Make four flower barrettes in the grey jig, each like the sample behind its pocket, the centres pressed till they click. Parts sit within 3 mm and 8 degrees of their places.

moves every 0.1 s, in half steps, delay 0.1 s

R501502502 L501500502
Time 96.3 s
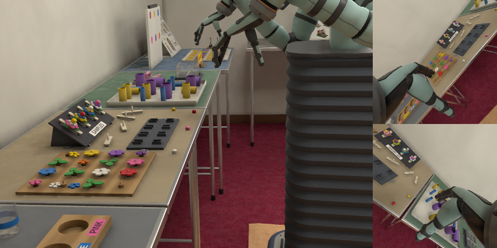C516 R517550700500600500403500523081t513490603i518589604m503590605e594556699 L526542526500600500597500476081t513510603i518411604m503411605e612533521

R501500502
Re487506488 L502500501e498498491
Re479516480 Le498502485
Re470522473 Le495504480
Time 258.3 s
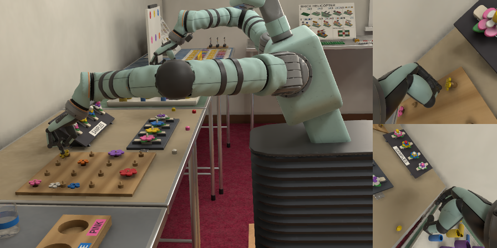C516 R473574694500600500400500496018t514518590i514560591m506536562e556532742 L408602562499600500599501514000t518463568i515463604m505463562e491549519

L502492501
hold
hold
hold
Lt499499506i498491503
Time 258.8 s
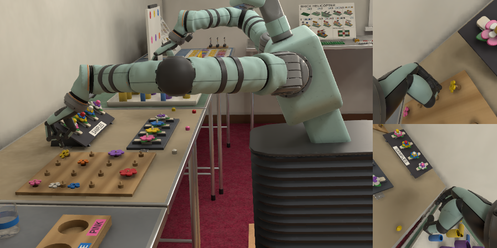C516 R473574694500600500400500496018t514518590i514560591m506536562e556532742 L408598562500600500599500514000t518463568i515463604m505463562e491548519

Lt498508526i497476505
Lt496530536i498459502
Lt496545527i499462499
Lt497539511
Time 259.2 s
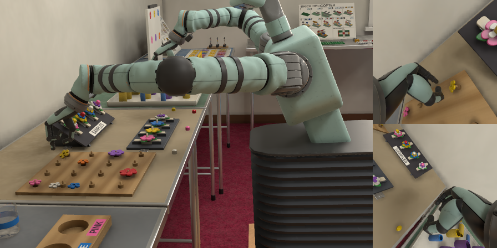C516 R474574694500600500400500496018t514518590i514560591m506536562e556532742 L408598562500600500599500514019t515479600i513432608m505463562e491548519

Lt499520500i500486496
Lt500508499
Lt500503499
Lt500496500i500502500
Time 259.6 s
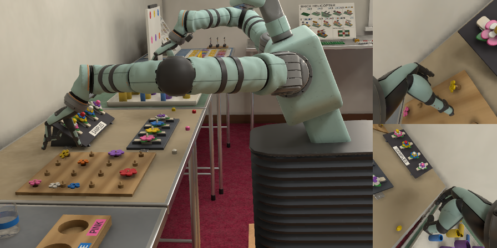C516 R474574694500600500400500496018t514518590i514560591m506536562e556532742 L408598562500600500599500514057t513509604i513415605m505463562e491548519

Lt500492499i500507496
Lt500488495i500510491
Lt499487488i500509488
Lt500489488i501509489
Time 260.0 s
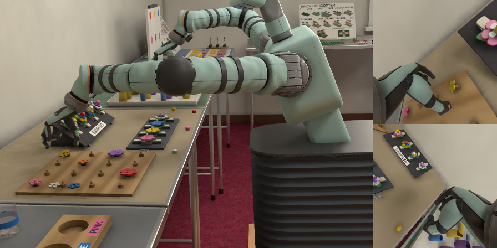C516 R474574694500600500400500496018t514518590i514560591m506536562e556532742 L408598562500600500599500514041t513498601i513426600m505463562e491548519

Lt500490492i501510494
Lt500498500i500499500
Lt500498499i500503498m500500499
Lt500495499i500504499m500501500
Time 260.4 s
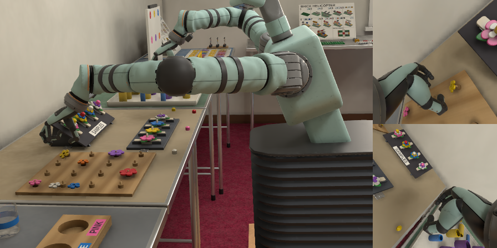C516 R474574694500600500400500496018t514518590i514560591m506536562e556532742 L408598562500600500599500514028t513489593i513433593m505463562e491548519

Lt500496498i500505498m500501500
Lt501495498i501505499m500500498
Lt500498499i500501500m500499500
Lt500501500i500502500
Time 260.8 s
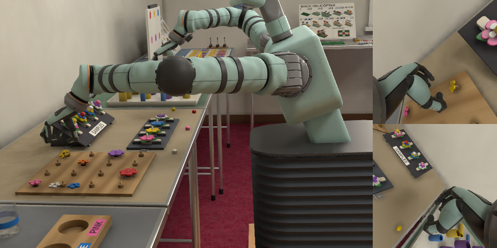C516 R474574694500600500400500496018t514518590i514560591m506536562e556532742 L408598562500600500599500514020t513483590i514439591m505464561e491548519

Li500499500
Lt501500500i500499500m500500501
hold
Lt500499500
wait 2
L502500501507506498500
L500500500514512494500
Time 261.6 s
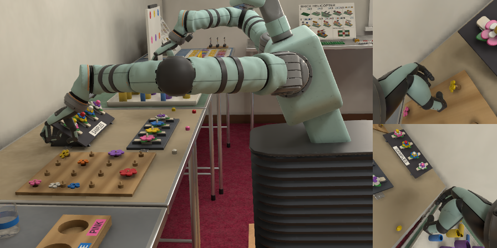C516 R474574694500600500400500496018t514518590i514560591m506536562e556532742 L408598562500600500599500514020t514483590i514438591m505463563e491548519

L499502498522520488500
L496502499531526484500
L494504500538532484500
L493508502542534483500
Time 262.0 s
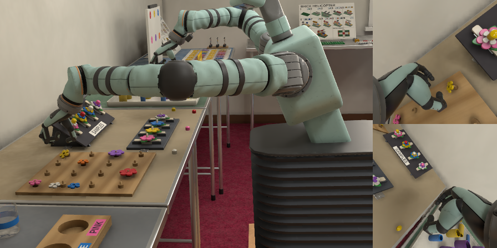C516 R474574694500600500400500496018t514518590i514560591m506536562e556532742 L408598563510598516600490499020t514483591i514438591m505463563e492551518

L495510503542532483500
L497512503537528485500
L499514502528522489500
L501514502517516492500
